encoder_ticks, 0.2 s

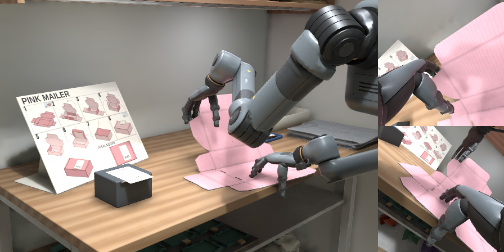R joints 13 20 -72 93 -40 -52 80, 440 91 796, 34 12 -93, 88 31 36, 96, tips 17 -13 122, 29 101 125, 6 106 125, -18 107 121. L joints 31 21 -23 90 6 -87 50, 660 200 958, -3 -3 -100, -93 -36 4, 85, tips 17 3 124, 28 -99 124, 6 -97 125, -17 -97 121. Torso joints 715. Base. Camera -636 923 1292, 87 -44 -23, -45 -89 1
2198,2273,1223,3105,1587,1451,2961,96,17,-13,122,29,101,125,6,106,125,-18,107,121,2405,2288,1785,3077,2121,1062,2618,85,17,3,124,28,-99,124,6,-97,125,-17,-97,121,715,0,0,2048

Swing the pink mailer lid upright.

2202,2268,1223,3095,1623,1447,2942,85,17,-13,122,28,91,126,6,99,126,-18,107,121,2330,2319,1797,3238,2149,1003,2571,82,17,3,123,27,-94,125,6,-97,125,-17,-95,121,715,0,0,2048
